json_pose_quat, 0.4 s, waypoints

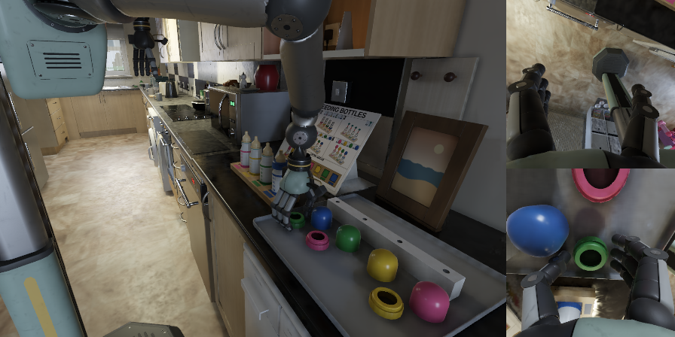R 470 -381 937, -1 0 -100, -100 9 1, 62, tips 0 -41 145, 23 39 146, 0 39 147, -23 39 147. L 364 319 1300, 0 1 -100, 0 -100 -1, 126, tips 0 76 145, 23 -74 147, 0 -74 147, -23 -74 147. Base. Camera -18 -794 1331, 59 72 -37, 77 -63 0
{"right": {"position": [0.470, -0.381, 0.937], "rotation": [0.005, 0.676, -0.737, -0.002], "gripper": 0.062, "thumb": [0.000, -0.041, 0.145], "index": [0.023, 0.039, 0.146], "middle": [0.000, 0.039, 0.147], "ring": [-0.023, 0.039, 0.147]}, "left": {"position": [0.364, 0.319, 1.300], "rotation": [0.003, -1.000, 0.000, -0.001], "gripper": 0.126, "thumb": [0.000, 0.076, 0.145], "index": [0.023, -0.074, 0.147], "middle": [0.000, -0.074, 0.147], "ring": [-0.023, -0.074, 0.147]}, "base": [0.000, 0.000, 0.000]}

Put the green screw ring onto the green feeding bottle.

{"right": {"position": [0.471, -0.380, 0.937], "rotation": [0.001, 0.676, -0.737, 0.003], "gripper": 0.054, "thumb": [0.000, -0.036, 0.145], "index": [0.023, 0.034, 0.146], "middle": [0.000, 0.034, 0.147], "ring": [-0.023, 0.034, 0.147]}, "left": {"position": [0.364, 0.318, 1.300], "rotation": [0.000, -1.000, 0.000, 0.001]}}
